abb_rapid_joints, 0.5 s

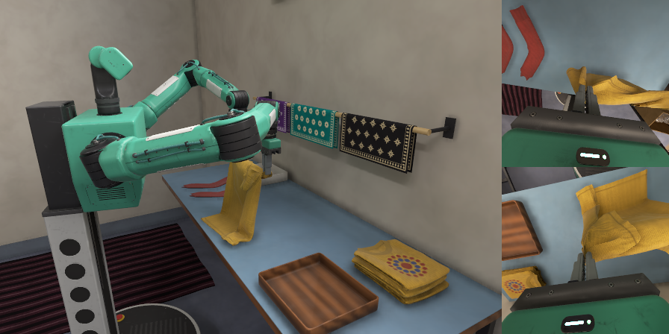R joints 106 34 -97 102 -76 90 -127, 565 -122 261, -1 1 -100, -25 97 1, 3. L joints 127 30 -117 110 119 -74 83, 509 104 277, -1 0 -100, 25 -97 0, 3. Torso joints 614. Base. Camera 278 -1190 637, 20 93 -31, 98 -22 -3
T_ROB_R: MoveAbsJ [106.4,33.8,-96.8,101.8,-75.8,89.5,-127.2], vmax, fine, tool0;
T_ROB_R: g_MoveTo 3.4;
T_ROB_L: MoveAbsJ [127.0,29.7,-117.3,110.4,118.8,-73.9,83.0], vmax, fine, tool0;
T_ROB_L: g_MoveTo 3.1;
Set_torso [613.7];
Set_base [0.0,0.0,0.0];

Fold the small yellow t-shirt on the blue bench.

T_ROB_R: MoveAbsJ [100.5,28.0,-99.7,90.4,-80.6,85.0,-133.1], vmax, fine, tool0;
T_ROB_R: g_MoveTo 0.5;
T_ROB_L: MoveAbsJ [119.0,28.5,-121.0,101.8,113.3,-70.5,79.2], vmax, fine, tool0;
T_ROB_L: g_MoveTo 0.5;
